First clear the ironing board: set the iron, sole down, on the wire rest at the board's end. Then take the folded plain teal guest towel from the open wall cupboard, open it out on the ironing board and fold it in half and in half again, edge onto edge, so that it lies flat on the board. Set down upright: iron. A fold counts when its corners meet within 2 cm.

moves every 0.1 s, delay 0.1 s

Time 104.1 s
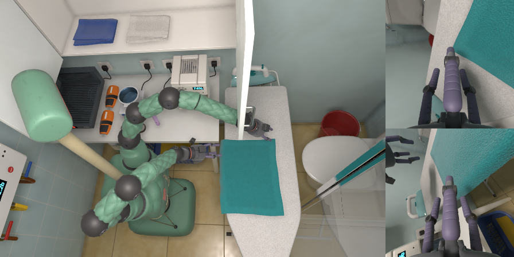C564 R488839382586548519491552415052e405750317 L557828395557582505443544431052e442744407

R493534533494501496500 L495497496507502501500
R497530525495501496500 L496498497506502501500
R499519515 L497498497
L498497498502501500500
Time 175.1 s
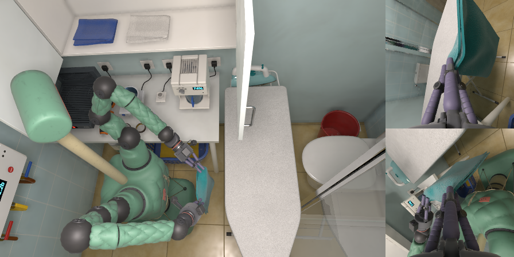C564 R469811306527580554495557418009e379716265 L470814346565544438424545453009e373729417

hold
hold
hold
hold
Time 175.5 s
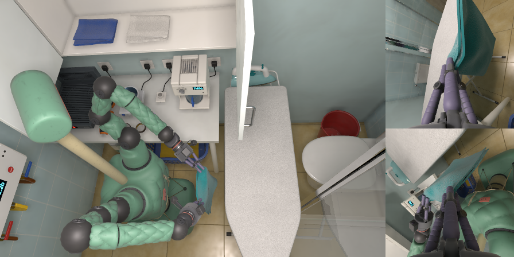C564 R469811306527580554495557418009e379716265 L470814346565544438424545453009e373730417

hold
hold
hold
hold
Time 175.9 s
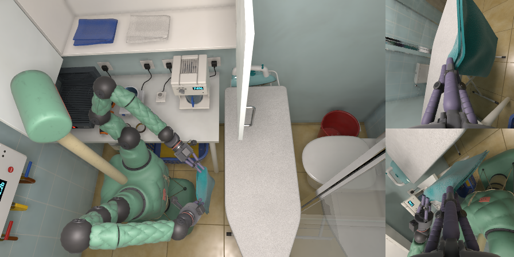C564 R469811306527580554495557418009e379716265 L470814346565544438424545453009e373729417

hold
hold
hold
hold
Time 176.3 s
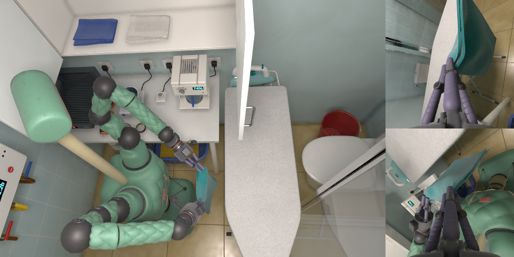C564 R469811306527580554495557418009e379716265 L470814346565544438424545453009e373729417

hold
hold
hold
hold
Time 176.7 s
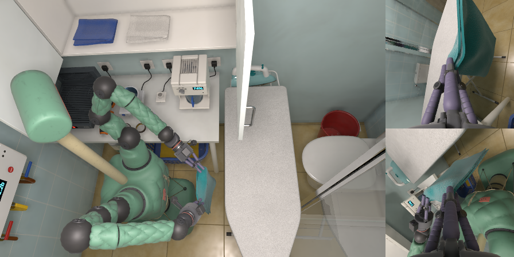C564 R469811306527580554495557418009e379716265 L470814346565544438424545453009e373729417

hold
hold
hold
hold
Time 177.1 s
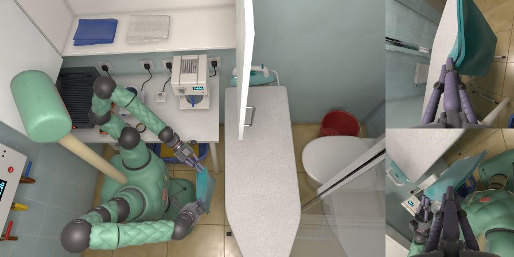C564 R469811306527580554495557418009e379716265 L470814346565544438424545453009e373729417

hold
hold
hold
hold
